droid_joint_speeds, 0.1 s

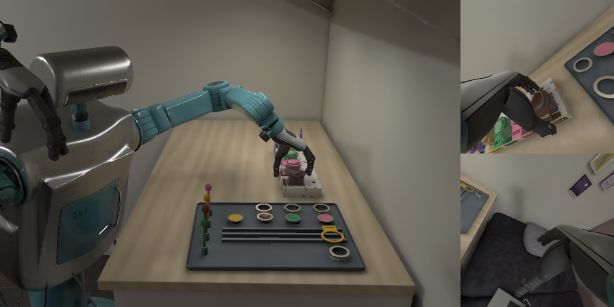R joints 169 59 -78 100 105 -115 45, 445 -314 360, 0 0 -100, 100 0 0, 96, tips 15 -12 123, 21 106 124, 4 106 125. L joints 142 71 -108 114 64 -89 78, 590 411 68, -2 4 -100, -79 -61 -1, 81, tips 15 2 124, 24 -95 125, 7 -95 126. Torso joints 55. Base. Camera 984 -692 566, -45 82 -36, 88 48 0

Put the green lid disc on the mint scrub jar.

[0.00, 0.00, 0.00, 0.00, 0.00, 0.00, 0.00, 0.00, 0.000, 0.000, 0.000, 0.000, 0.000, 0.000, 0.000, 0.000, 0.000, 0.08, -0.03, 0.09, -0.06, 0.10, -0.11, -0.10, 0.16, 0.000, 0.000, 0.000, 0.000, 0.000, 0.000, 0.000, 0.000, 0.000, 0.000, 0.000, 0.000, 0.00]
